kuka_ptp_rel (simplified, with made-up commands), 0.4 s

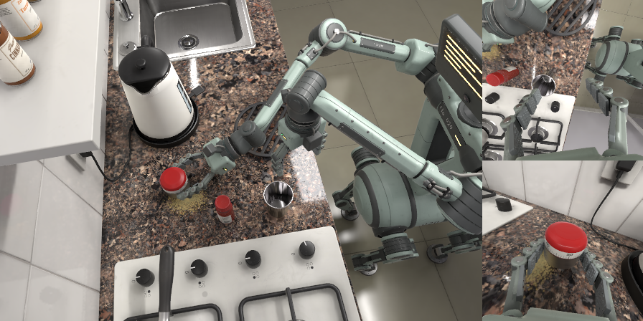R joints 113 12 -122 67 -128 30 79, 869 10 38, 90 23 -38, 24 -97 0, 71. L joints 137 16 -111 61 -47 106 -25, 564 79 185, 0 0 -100, -93 -37 0, 91. Torso joints 232. Camera 700 476 940, -1 -49 -87, -99 15 -7

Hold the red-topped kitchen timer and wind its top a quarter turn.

R: PTP_REL {A1 -2.53, A2 -2.49, A3 -0.73, A4 -5.99, A5 1.93, A6 -2.66, A7 -2.42}
R: GRIP(61.3)
L: PTP_REL {A1 0.07, A2 -0.07, A3 0.03, A4 -0.20, A5 0.03, A6 0.16, A7 -0.07}
SET_torso({t1 -1.2})
